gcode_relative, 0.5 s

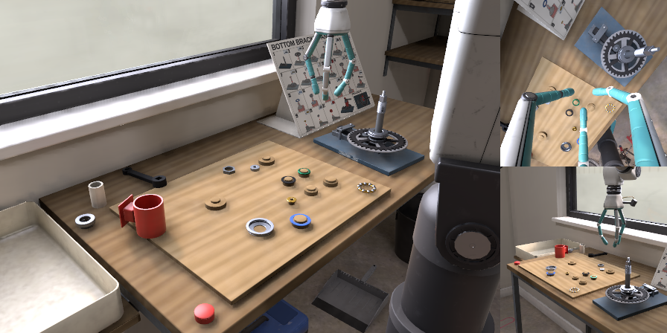R 286 -583 201, 0 0 -100, -93 37 0, 43, tips 0 -29 200, 24 14 199, -24 14 199. Base. Camera 76 456 532, 33 -82 -46, -93 -37 0

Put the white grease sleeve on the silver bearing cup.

G91 G1 X86.6 Y80.6 Z-17.6 A0.0 B0.0 C0.0 S43.4
